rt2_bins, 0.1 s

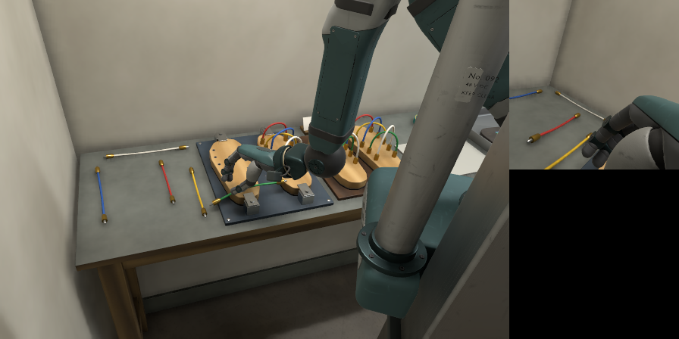R 184 472 67, -15 49 -86, 65 71 29, 22, tips 15 28 124, 21 65 125, 4 65 125. Base. Camera -436 279 612, 77 18 -61, 27 -96 6

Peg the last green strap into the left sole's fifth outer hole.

0 128 128 128 128 128 128 198 128 128 128 128 128 128 128 128 128 128 128 128
